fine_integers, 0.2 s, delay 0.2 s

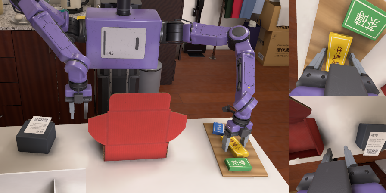R 443 -188 144, 0 -1 -100, 4 -100 1, 40. L 506 445 21, 0 0 -100, 20 -98 0, 76. Base. Camera 1526 -122 873, -85 15 -51, 13 99 7
44299,-18827,14421,31335,688,22,3969,50555,44520,2094,-31250,-3168,76,7604,0,0,0

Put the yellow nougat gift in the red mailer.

44324,-18820,14382,31338,687,15,3969,50629,44563,2000,-31254,-3166,79,6805,5,0,1
